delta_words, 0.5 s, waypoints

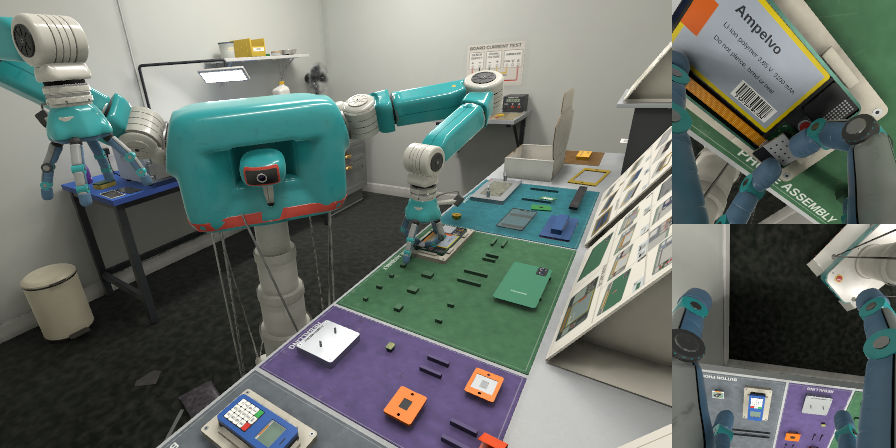R -399 159 606, 1 100 -1, 96 0 29, 126, tips 0 -73 123, 72 0 123, 0 72 123, -72 0 123. L 178 428 851, 0 100 3, 80 2 -59, 13, tips 0 14 110, 85 0 117, 0 -12 109, -83 0 118. Base. Camera 447, -3 39 92, 100 7 0

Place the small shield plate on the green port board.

R right 0m500500500 L away 1 tipaway 0 open 17t500508502i508500494m500490502r488500491 B500500500
